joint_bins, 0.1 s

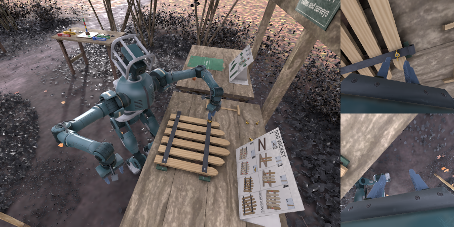R joints 126 73 -114 92 -79 101 19, 426 -448 141, 0 0 -100, -1 -100 0, 64. L joints 109 50 -103 89 -78 92 -144, 503 289 106, 1 -1 -100, 2 100 0, 36. Torso joints 257. Base. Camera 876 -546 922, -50 54 -68, 72 70 2

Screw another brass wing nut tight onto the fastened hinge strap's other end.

128 128 128 128 128 128 128 149 128 128 128 128 128 128 128 83 128 128 128 128
